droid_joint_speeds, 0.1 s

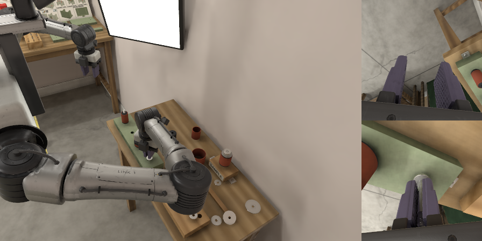R joints 81 34 -99 119 76 -82 52, 410 -101 67, 0 0 -100, 57 -82 0, 7. L joints 99 80 -98 135 92 -90 99, 350 350 189, 0 0 -100, 70 -72 0, 39. Torso joints 273. Base. Camera 131 -699 842, 42 61 -67, 85 -53 6

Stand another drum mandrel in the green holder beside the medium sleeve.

[-0.01, 0.00, -0.01, 0.00, -0.01, 0.01, 0.00, 1.00, 0.00, 0.00, 0.00, 0.00, 0.00, 0.00, 0.00, 0.58, -0.001, 0.000, 0.000, 0.00]
